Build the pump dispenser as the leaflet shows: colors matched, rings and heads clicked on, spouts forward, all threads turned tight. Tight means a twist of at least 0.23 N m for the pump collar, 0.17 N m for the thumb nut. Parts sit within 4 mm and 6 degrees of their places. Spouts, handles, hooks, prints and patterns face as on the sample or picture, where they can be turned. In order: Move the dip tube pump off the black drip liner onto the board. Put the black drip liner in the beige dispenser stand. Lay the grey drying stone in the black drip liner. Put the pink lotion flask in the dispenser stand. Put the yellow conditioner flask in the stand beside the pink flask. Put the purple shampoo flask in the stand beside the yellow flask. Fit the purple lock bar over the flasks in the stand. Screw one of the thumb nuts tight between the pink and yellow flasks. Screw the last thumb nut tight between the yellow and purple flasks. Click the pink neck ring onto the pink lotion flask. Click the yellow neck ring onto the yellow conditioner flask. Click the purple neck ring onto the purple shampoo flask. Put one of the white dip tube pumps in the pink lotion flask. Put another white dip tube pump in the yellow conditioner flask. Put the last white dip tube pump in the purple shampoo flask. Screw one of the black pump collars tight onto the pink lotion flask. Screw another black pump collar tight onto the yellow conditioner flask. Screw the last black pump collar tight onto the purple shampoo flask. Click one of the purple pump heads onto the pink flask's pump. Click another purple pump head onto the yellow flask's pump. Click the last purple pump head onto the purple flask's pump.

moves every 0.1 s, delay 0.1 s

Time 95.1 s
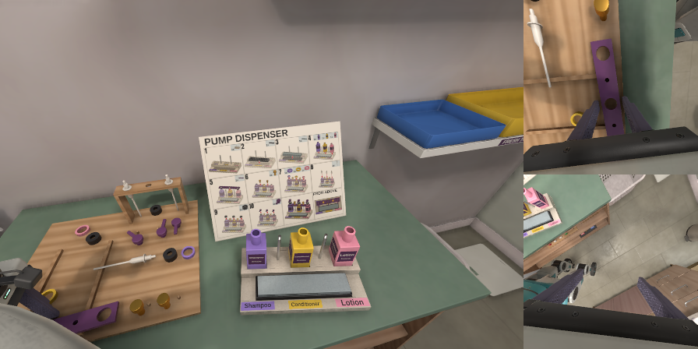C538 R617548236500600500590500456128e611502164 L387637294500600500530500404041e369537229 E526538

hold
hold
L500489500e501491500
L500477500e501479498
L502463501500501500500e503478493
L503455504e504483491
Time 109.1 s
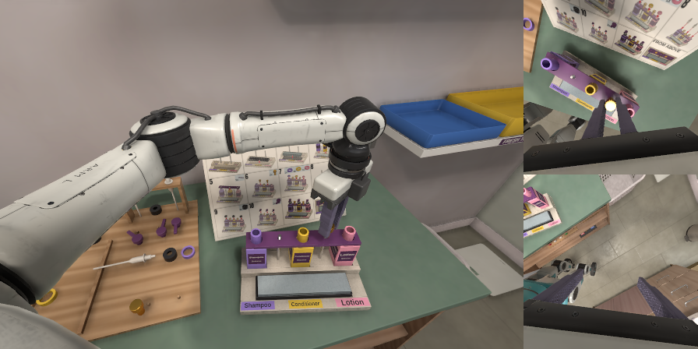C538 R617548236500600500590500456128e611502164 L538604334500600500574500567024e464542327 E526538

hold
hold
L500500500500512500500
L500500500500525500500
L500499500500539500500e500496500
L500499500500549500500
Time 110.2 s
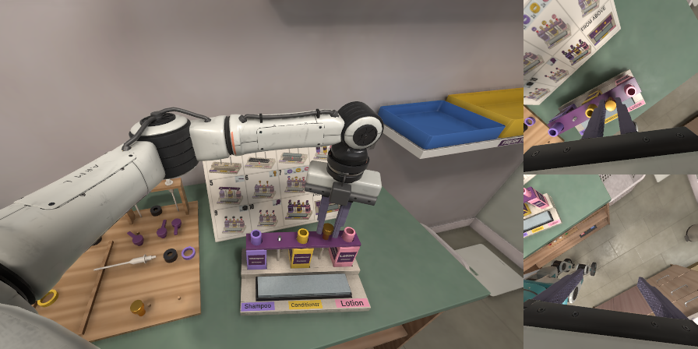C538 R617547236500600500590500456128e611501164 L538603334500600500581500441024e464540327 E526538

L501499500500556500500
L501499500500556500500e501497499
L501499500500555500500
L501499500500555500500
L501499500500553500500
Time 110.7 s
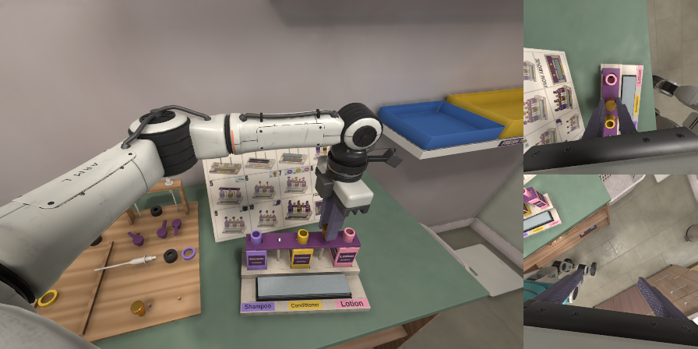C538 R617550236500600500590500456128e612503164 L538606334500600500501500400024e464542327 E526538

L501499499500540500500
L501499499500526500500
L501499499500520500500
L501499499500518500500e500497500
L501499499500518500500
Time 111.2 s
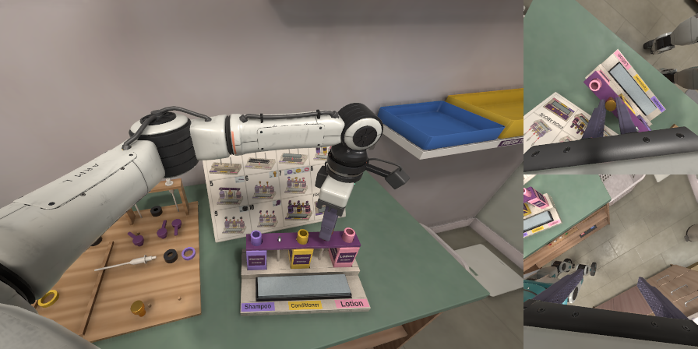C538 R617550236500600500590500456128e612503164 L538606334500600500441500420024e464542327 E526538

L501499499500521500500
L501499499500534500500
L501499499500547500500
L501499499500553500500e500498500
L501499499500555500500
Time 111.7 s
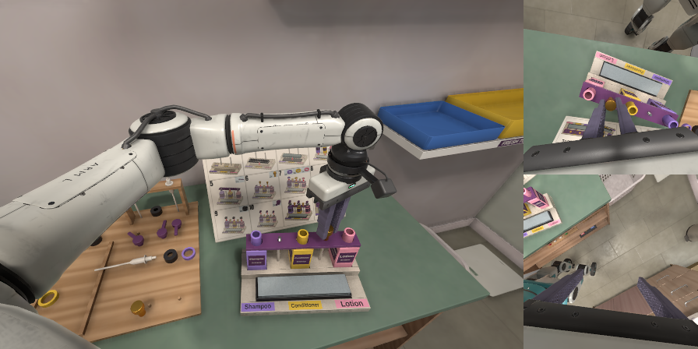C538 R617549236500600500590500456128e612503164 L538606334500600500403500477024e464541327 E526538

L501499499500556500500
L501499499500556500500e499498500
L500499499500555500500
L500499499500555500500
L500499499500555500500e500498500
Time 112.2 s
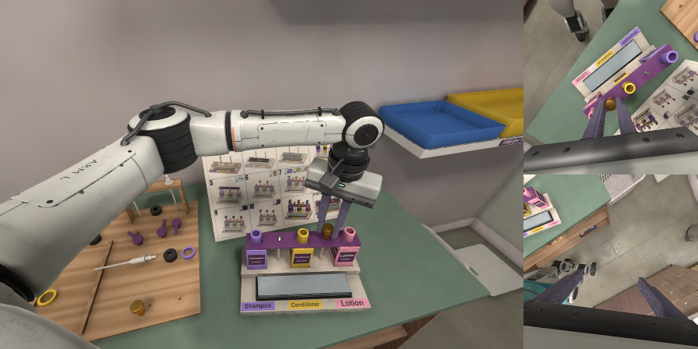C538 R617549236500600500590500456128e611502164 L538605334500600500423500564024e464540327 E526538

L500499499500551500500
L500499499500532500500
L500499499500512500500
hold
hold
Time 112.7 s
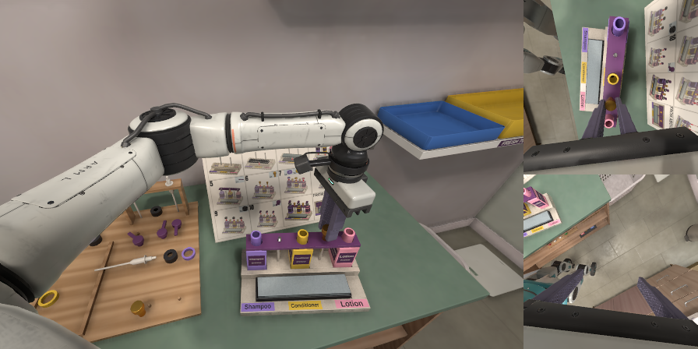C538 R617550236500600500590500456128e612503164 L538606334500600500473500596024e464541327 E526538

L500499499500499500510
L500499499500494500505
L500499499500476500500
L500499499500457500500
L500499499500448500500
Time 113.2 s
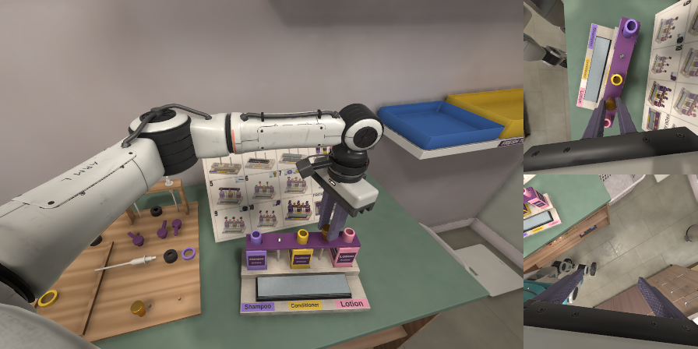C538 R617550236500600500590500456128e612503164 L539606334500600500443500582029e464542327 E526538

L499500500500446500500e499501500
L500501501500446500500
L500501501500446500500
L500500500500447500500e501501500
L500500500500447500500
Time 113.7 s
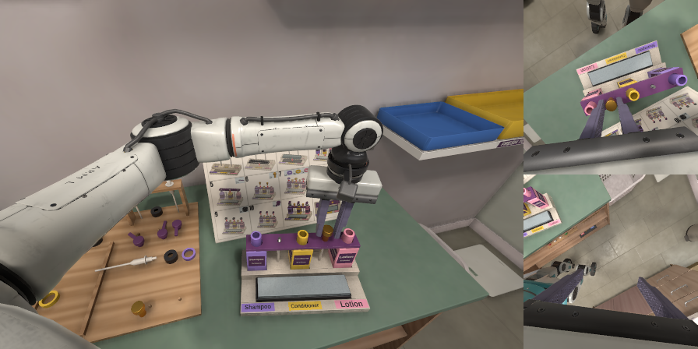C538 R617550236500600500590500456128e612503164 L539607334500600500400500496029e464543327 E526538

L500500500500446500500
L499500500500446500500e500501500
L500500500500447500500
L500500500500447500500
L500500500500447500500e501501500
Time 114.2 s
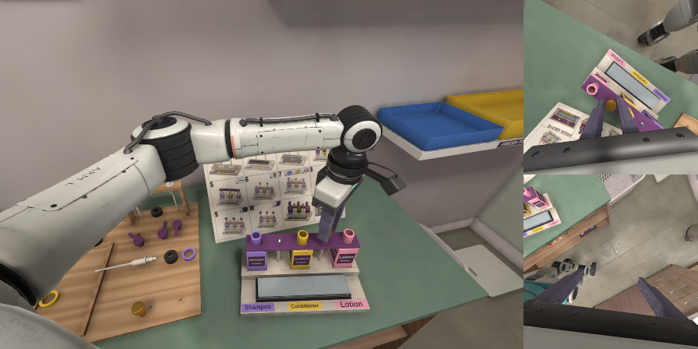C538 R617551236500600500590500456128e612503164 L538607334500600500459500409029e464545327 E526538

L500500500500447500500
L500500500500446500500
L500500500500446500500e501500500
L500500500500447500500
L500499500500447500500
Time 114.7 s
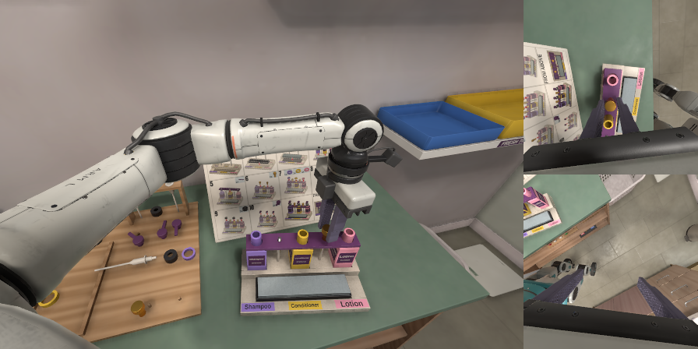C538 R617550236500600500590500456128e612503164 L538606334500600500554500416029e464544327 E526538

L500500500499446500500
L500500500500446500500e500500500
L500500500500447500500
L500500500500447500500
L500500500500446500500
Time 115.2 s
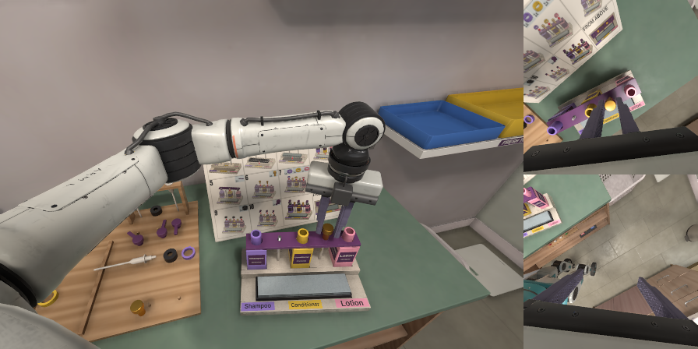C538 R617549236500600500590500456128e611503164 L539606334500600500600500490029e464545327 E526538

L500500500500446500500
L500500500500447499500e499502500
L500500500500447499500
L499500500500446500500
L500501500500450500500
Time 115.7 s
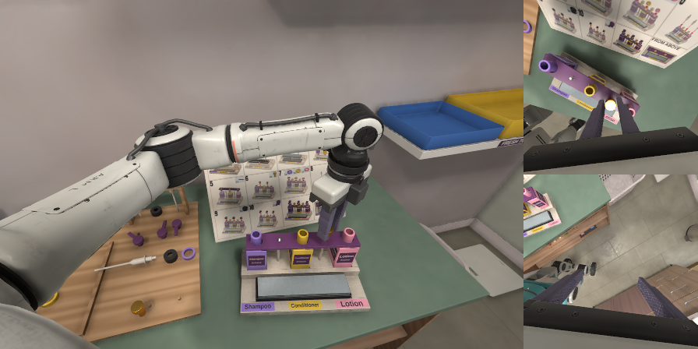C538 R617550236500600500590500456128e612503164 L538606334500600500554500584029e464548326 E526538

L500501500500469500500
L500500500500489500500
hold
hold
L500500500500503500480
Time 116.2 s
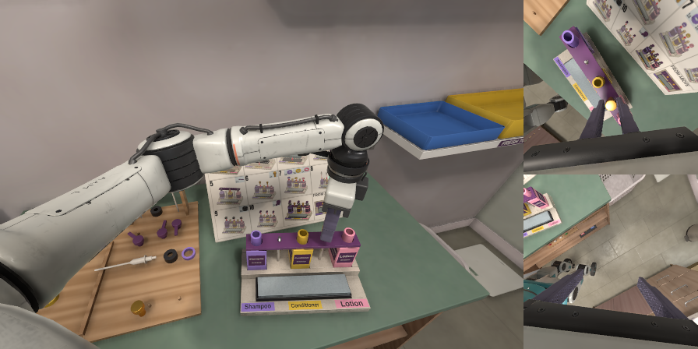C538 R617550236500600500590500456128e612503164 L538606334500600500537500593029e464549326 E526538

L500500500500509500500
L500500500500526500500e499495501
L500500501500543500500
L499499500500551500500
L500499500500553500500
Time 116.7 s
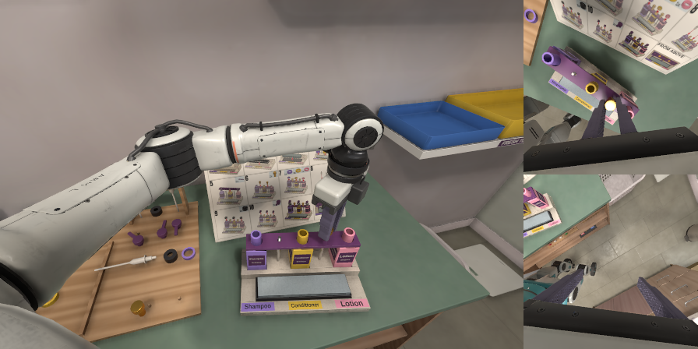C538 R617550236500600500590500456128e611503164 L538606334500600500587500550024e464547326 E526538

L500499500500553500500e500493501
L500499501500553500500
L500499501500553500500
L500499501500553500500
L501499501500553500500
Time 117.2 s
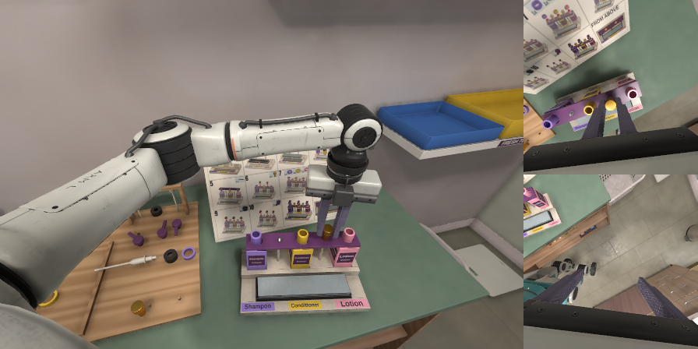C538 R617550236500600500590500456128e612503164 L538606334500600500589500454024e464546327 E526538

L501499501500553500500e501496500
L501500501500553500500
L501500500500553500500
L501500500500553500500
L501500500500553500500e501496500
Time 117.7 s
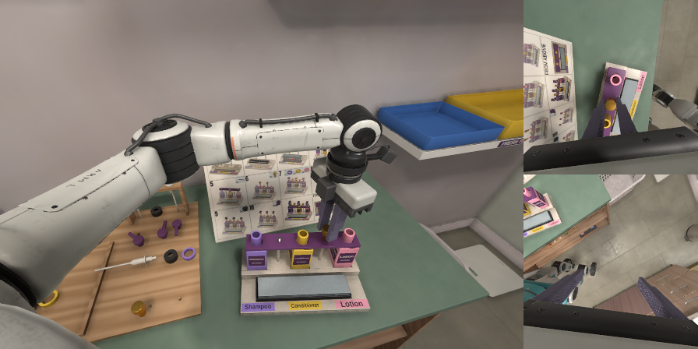C538 R617550236500600500590500456128e612503164 L538607334500600500520500402024e464545327 E526538

L502500500500553500500
L502500500500553500500
L502500499500553500500
L501500499500554500500e500494501
L501500499500554500500
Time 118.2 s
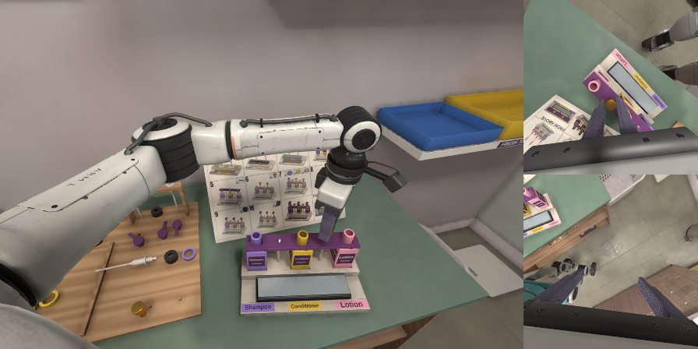C538 R617550236500600500590500456128e612503164 L538606335500600500422500437024e464542327 E526538

L501500499500553500500
L501500499500553500500
L501500499500553500500
L501500498500553500500
L501500498500553500500e500496500
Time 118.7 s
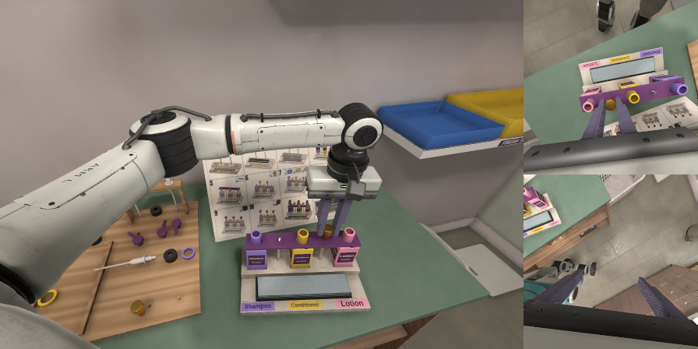C538 R617549236500600500590500456128e611503164 L538606335500600500402500521024e464542327 E526538

L500500498500553500500
L500500499500553500500
L500500499500553500500
L500500499500550500500
L500500499500531500500
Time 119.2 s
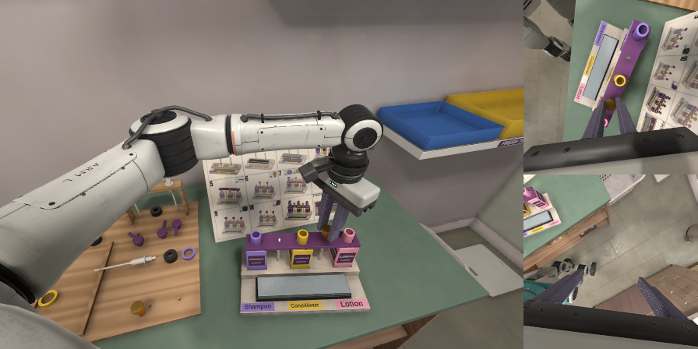C538 R617550236500600500590500456128e612503164 L539607334500600500468500595024e464542327 E526538

L500500499500511500500
L499500499500502500500
hold
L499500499500500500510
L499500499500499500505
L500500499500494500500e500497500
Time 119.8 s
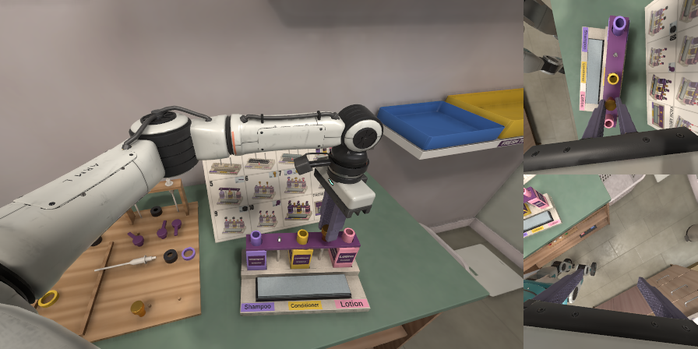C538 R617550236500600500590500456128e612503164 L538607334500600500472500596024e464542327 E526538

L500499500500475500500
L500499501500457500500
L500501501500448500500e499502500
L500500500500446500500
L500500500500446500500
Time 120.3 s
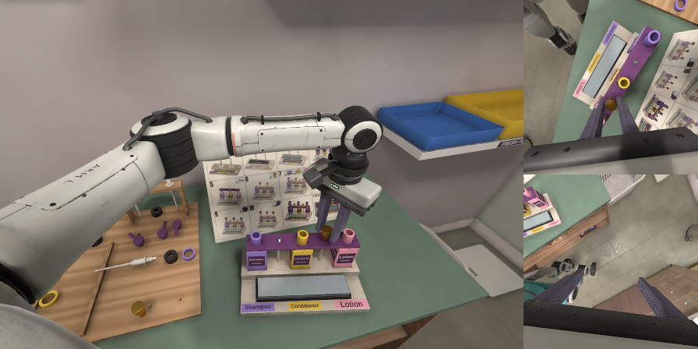C538 R617550236500600500590500456128e612503164 L538607334500600500420500560029e464542327 E526538

L500500500500447500500e501500500
L500500500500447500500
L500500500500446500500
L499500500500446500500
L500500500500447500500e501500500
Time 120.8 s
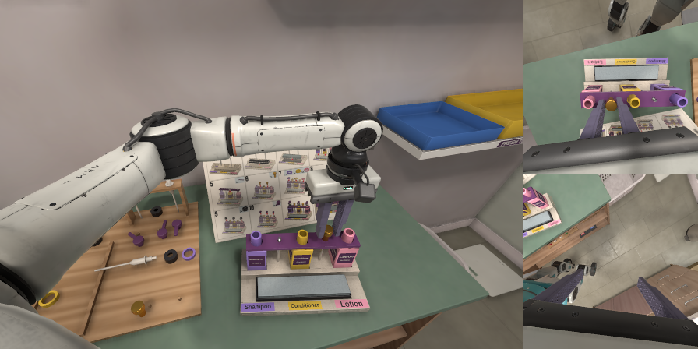C538 R617550236500600500590500456128e612503164 L538607334500600500407500465029e464544327 E526538

L500500500500447500500
L500500500500446500500
L500500500500446500500e501501500
L500500500500446500500
L500500500500447500500
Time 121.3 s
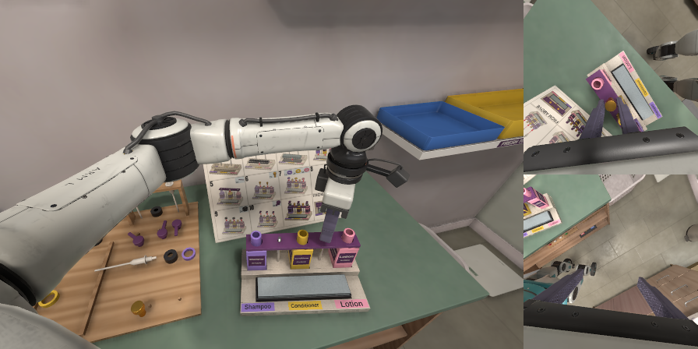C538 R617550236500600500590500456128e612503164 L538606334500600500490500401029e464544327 E526538

L500500500500447500500
L500500500500446500500e501499500
L500500500500446500500
L500500500500447500500
L500500499499447500500
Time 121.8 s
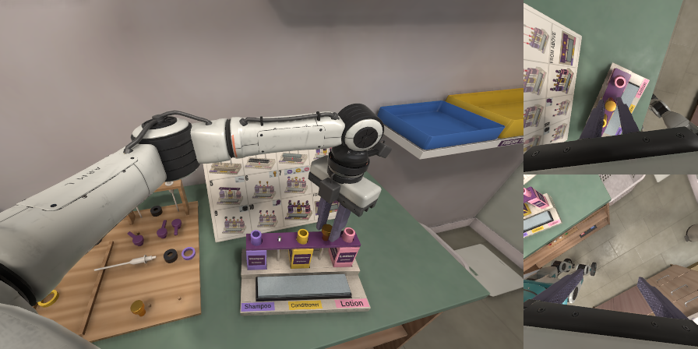C538 R617549236500600500590500456128e611503164 L538606334500600501572500430029e464545327 E526538

L500500500500446500500
L500500500500446500500e500501500
L500500500500446500500
L500500501500446500500
L500501500500447499500
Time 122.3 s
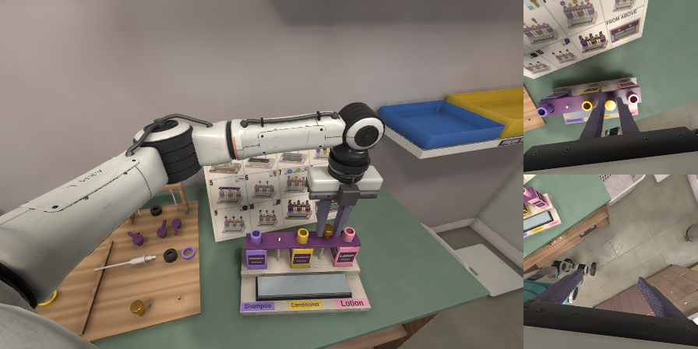C538 R617549236500600500590500456128e611502164 L538606334499600500594501533029e465546327 E526538

L500500500500447499500
L500500500500446500500e500502499
L500500500500450500500
L500500500500469500500
L499500500500489500500
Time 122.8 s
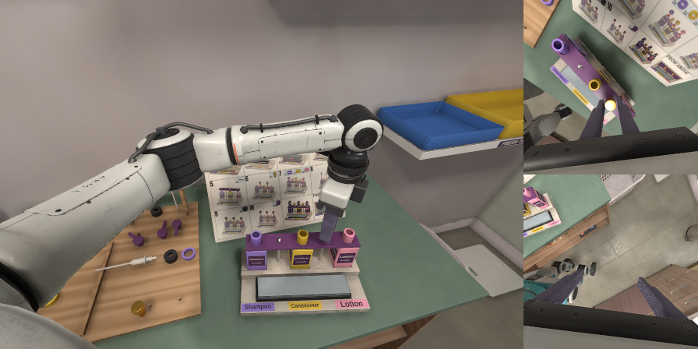C537 R617550236500600500590500456128e612503164 L538607334500600500536500593029e464549326 E526538

L500500500
hold
L500500500500501500480
L500500500500503500500
L500500500500509500500
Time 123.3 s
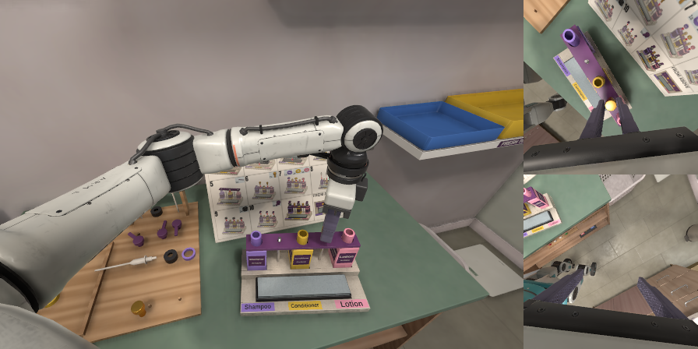C538 R617550236500600500590500456128e612503164 L538607334500600500536500593029e464549326 E526538

L500500500500526500500
L500500500500543500500e499495501
L500500500500551500500
L500500500500553500500
L500500500500554500500
